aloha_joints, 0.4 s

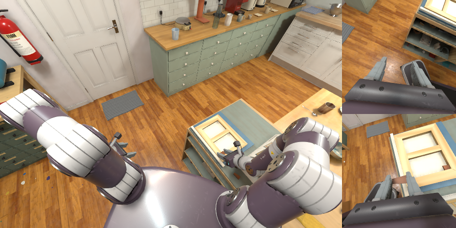R joints 31 30 60 101 120 44 -15, 360 -213 149, 49 41 -77, 64 -77 0, 39. L joints 71 20 47 125 98 35 -23, 234 306 213, 50 -28 -82, -50 -87 -1, 66. Torso joints 886. Base. Camera 12 17 933, 57 14 -81, 23 -97 0
[1.241, 0.352, 0.825, 2.184, 1.709, 0.607, -0.398, 0.70, 0.543, 0.520, 1.046, 1.762, 2.099, 0.771, -0.258, 0.41, 0.886, 0.000, 0.000, 0.000]

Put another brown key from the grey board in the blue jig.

[1.241, 0.353, 0.824, 2.184, 1.707, 0.607, -0.396, 0.70, 0.282, 0.730, 0.904, 1.521, 2.106, 0.712, -0.017, 0.00, 0.886, 0.000, 0.000, 0.000]
